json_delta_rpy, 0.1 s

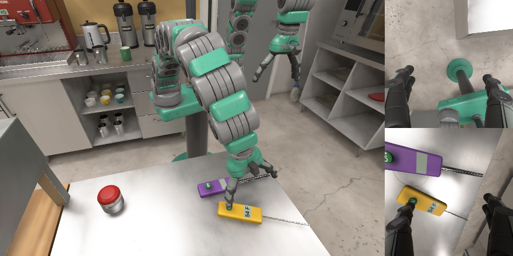R 777 -242 72, 13 28 -95, -3 96 28, 126, tips 0 -76 146, 12 74 147, -12 74 147. L 531 50 231, 0 0 -100, -37 -93 0, 126, tips 0 75 145, 12 -74 147, -12 -74 147. Camera 996 -522 538, -70 34 -62, 45 89 -2

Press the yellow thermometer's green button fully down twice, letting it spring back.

{"right": {"position": {"x": -0.5, "y": 0.0, "z": -4.5}}}
